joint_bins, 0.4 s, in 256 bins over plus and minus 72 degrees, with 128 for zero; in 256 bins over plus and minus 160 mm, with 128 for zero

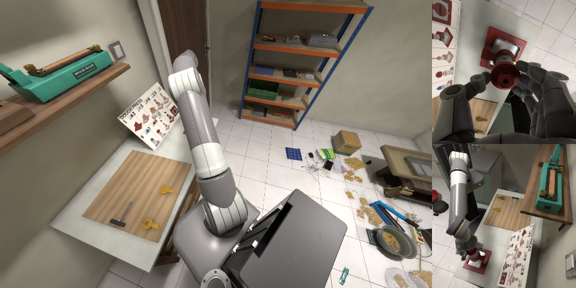R joints 21 49 -19 60 -12 88 71, 656 -361 1022, -2 -1 -100, -71 -71 2, 59, tips 0 -39 175, 30 31 177, 0 43 178, -30 31 177. Torso joints 764. Base. Camera -7 104 1626, 44 -43 -79, -71 -71 0

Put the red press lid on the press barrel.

121 132 110 126 142 133 199 73 128 128 128 128 128 128 128 128 128 128 128 128 128 128 128 128
